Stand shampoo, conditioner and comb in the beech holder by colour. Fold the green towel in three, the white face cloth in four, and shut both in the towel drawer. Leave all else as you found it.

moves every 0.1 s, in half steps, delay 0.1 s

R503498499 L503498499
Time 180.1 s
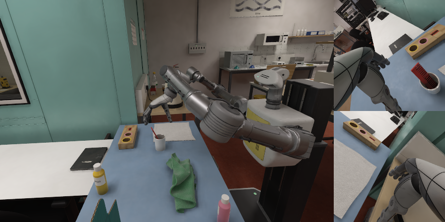C521 R522604569500600500400500498104t509490633i525612635m507613635r489613631e613600607 L487592450500600500600500502104t509510633i525388635m506387635r489387631e540558369

R503496499 L503496499
R503490499e500490500 L503490497e499494502
R503480497e500482500 L503482497e497486501
R503472497e498474499 L503474497e497478501
R503468499e498468499 L503468499e497470503
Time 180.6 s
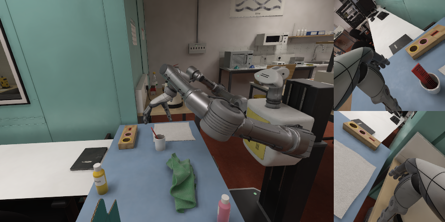C521 R522602569500600500400500498104t509490633i525612635m507613635r489613631e613598607 L487590450500600500600500502104t509510633i525388635m506387635r489387631e540556369

R503462499e500460500 L501460498e499464504
R503454499e498454499 L503454499e499460504
R503446497e498448499 L503448497e501456504
R503448497e498450499 L503450497e499458504
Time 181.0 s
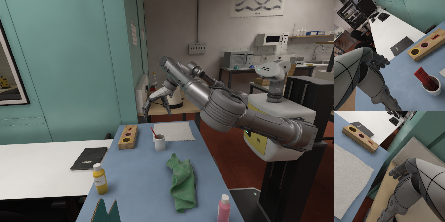C521 R522593569500600500400500498104t509490633i525612635m507613635r489613631e613590607 L487581450500600500600500502104t509510633i525388635m506387635r489387631e540548369

R503454497e498454499 L501454496e499460504
R501458498e498458499 L501458498e499462504
R501460498e498460499 L503462499e497466503
R503460499e500460500 L503460499e497464503
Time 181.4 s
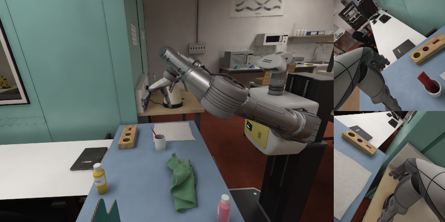C521 R522583569500600500400500498104t509490633i525612635m507613635r489613631e613579607 L487571450500600500600500502104t509510633i525388635m506387635r489387631e541538370

R503458497e500458500 L503458497e499460502
R503458497e500458500 L503458497e499462502
R503456497e500458500 L503458497e499464504
R503460499e500462500 L501462498e497466503
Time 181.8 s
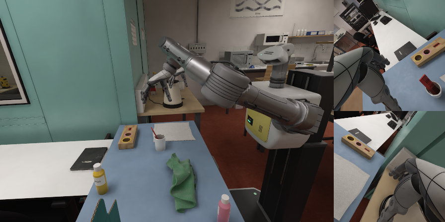C521 R522574569500600500400500498104t509490633i525612635m507613635r489613631e613571607 L487562450500600500600500502104t509510633i525388635m506387635r489387631e541529369

R503460499e500460500 L501460498e497464503
R503460499e500458500 L503458499e497462503
R503456497e500456500 L503456497e499460502
R503456497e498458499 L503458497e499462502
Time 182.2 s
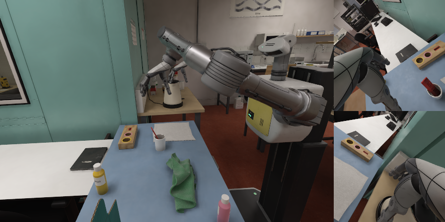C521 R522566569500600500400500498104t509490633i525612635m507613635r489613631e613562607 L487553450500600500600500502104t509510633i525388635m506387635r489387631e540521370

R503458497e498460499 L503460497e497464503
R503458499e500458500 L503458499e497462503
R503454499e500454500 L503456499e499458504
R503456497e500456500 L503458497e499460504
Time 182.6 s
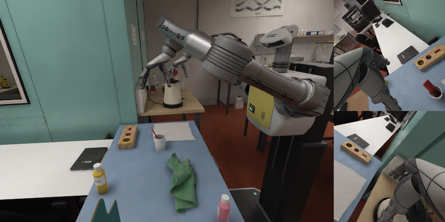C521 R522558569500600500400500498104t509490633i525612635m507613635r489613631e613553607 L487546450500600500600500502104t509510633i525388635m506387635r489387631e540512369

R503458497e500458500 L503458497e497464501
R503458499e500458500 L503456497e497462503
R503454499e500454500 L503456497e499460504
R503458497e500458500 L503460499e499462504
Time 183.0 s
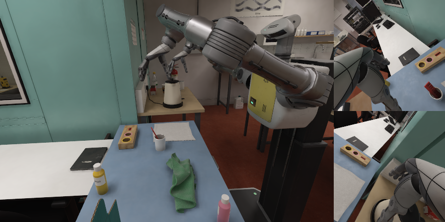C521 R522547569500600500400500498104t509490633i525612635m507613635r489613631e613544607 L487535450500600500600500502104t509510633i525388635m506387635r489387631e540502369

R503458497e498460499 L503460499e499464504
R503460497e498460499 L503460497e497466503
R503458497e500458500 L501458496e497464503
R503458499e500458500 L501458496e497462503
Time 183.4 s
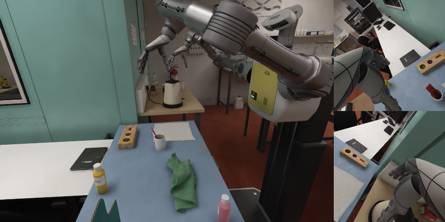C521 R522538569500600500400500498104t509490633i525612635m507613635r489613631e613535607 L487527451500600500600500502104t509510633i525388635m506387635r489387631e540494369

R503456499e500456500 L503458497e499460504
R505458498e500458500 L505460498e499462504
R505464498e500464500 L503464497e497466503
R503472497e500470500 L503472499e496470501
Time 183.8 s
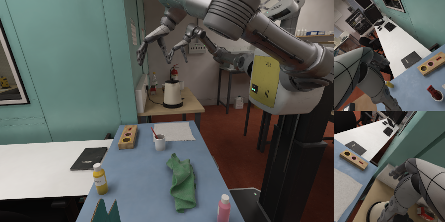C521 R522529569500600500400500498104t509490633i525612635m507613635r489613631e613526607 L487518450500600500600500502104t509510633i525388635m506387635r489387631e540485369

R501480496e500478500 L503480499e495478502
R503488499e500486500 L503488497
R503494499
hold
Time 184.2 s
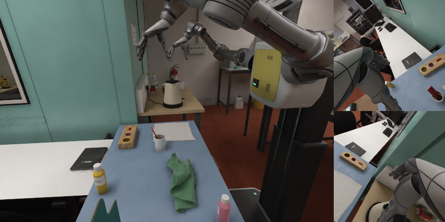C521 R522526569500600500400500498104t509490633i525612635m507613635r489613631e613522607 L487514450500600500600500502104t509510633i525388635m506387635r489387631e540480369

hold
hold
hold
B501499493
B503497480
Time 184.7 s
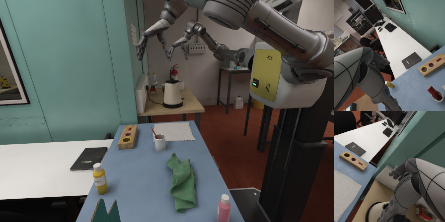C521 R522525569500600500400500498104t509490633i525612635m507613635r489613631e613521607 L487513451500600500600500502104t509510633i525388635m506387635r489387631e540479369

B504494465
B505492452
B507490441
B508489434
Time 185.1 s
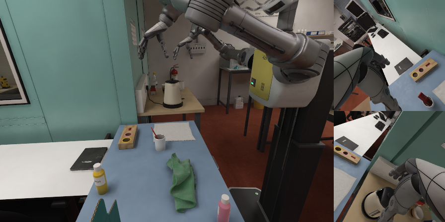C521 R535525586500600500401500510104t509490633i525612635m507613635r489613631e627521612 L486513472500600500599500490104t509510633i525388635m506387635r489387631e531480382

B508488431
B508488432
B507489436
B506491443
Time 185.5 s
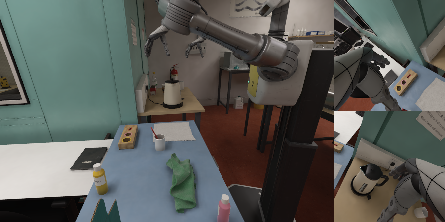C521 R562525612500600500405500531104t509490633i525612635m507613635r489613631e657522618 L490513511500600500595500469104t509510633i525388635m506387635r489387631e515479413

B506492454
B504494468
B502497484
hold
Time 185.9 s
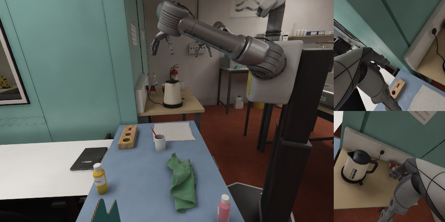C521 R580525624500600499409500542104t509490633i525612635m507613635r489613631e678521618 L497513533500600499591500458104t509510633i525388635m506387635r489387631e508479435

hold
hold
hold
hold
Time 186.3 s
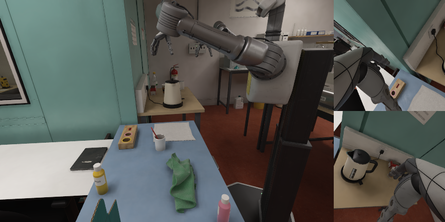C521 R580525623500600500409500542104t509490633i525612635m507613635r489613631e679521618 L496513532500600500591500458104t509510633i525388635m506387635r489387631e508479436

hold
L501498496
hold
hold
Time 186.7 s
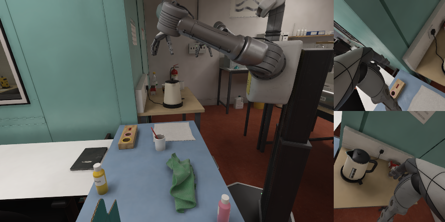C521 R580525624500600500409500542104t509490633i525612635m507613635r489613631e679521618 L496513533500600500591500458104t509510633i525388635m506387635r489387631e508479436

hold
hold
Lr499511501
Lr499545493
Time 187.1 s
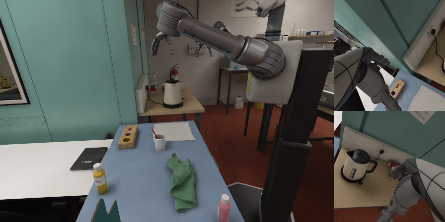C521 R580525624500600500409500542104t509490633i525612635m507613635r489613631e679521618 L496513533500600500591500458104t509510633i525388635m506387635r489387631e508479436

Li501500500r500563468
Lr501554444
Lr502524450
Lr501505473
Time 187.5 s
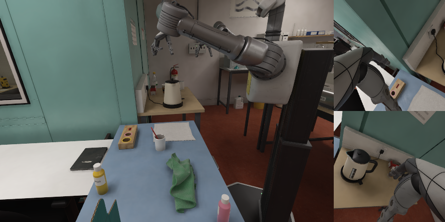C521 R580525623500600500409500542104t509490633i525612635m507613635r489613631e679521618 L496513533500600500591500458104t509510633i526388635m506387635r489456588e508479436

Lr500500492
Lr500500497
L503500497
L504504499505498493500
L509512503512496485500e493514495
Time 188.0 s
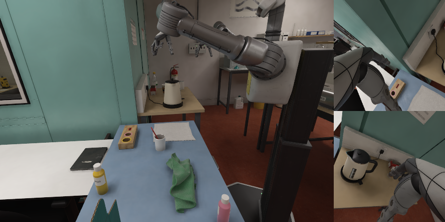C521 R580525624500600500409500542104t509490633i525612635m507613635r489613631e679521618 L496513533500600500591500458104t509510633i526388635m506387635r489457572e508479436

L514522507521492476500e490520488
L521528512527486465500e485530482
L526528516536482453500e483538477
L529524519543474441500e481546465
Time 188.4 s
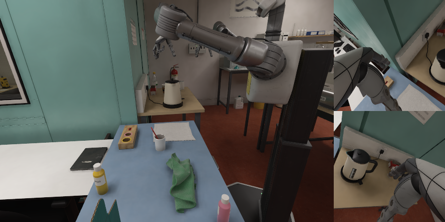C521 R580525624500600500409500542104t509490633i525612635m507613635r489613631e679521618 L500518536518597514592489463104t509510633i526388635m506387635r489457571e506484433

L529514521545466427500e479554463
L522502521548458415500e480560455
L509490516551448401500e482566449
L484476509551436389500e485572441
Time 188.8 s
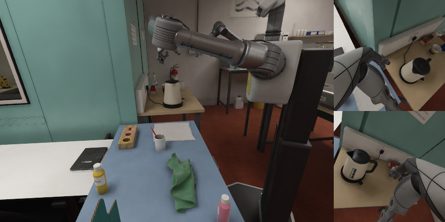C521 R580525624500600500409500542104t509490633i525612635m507613635r489613631e679521618 L508520543554567551584451476104t509510633i526388635m506387635r489457571e502494425

L452468498549428377500e489574436
L415468482546422366500e494576434
L372480460543416356500e501578428
L335502434542410349500e507576422
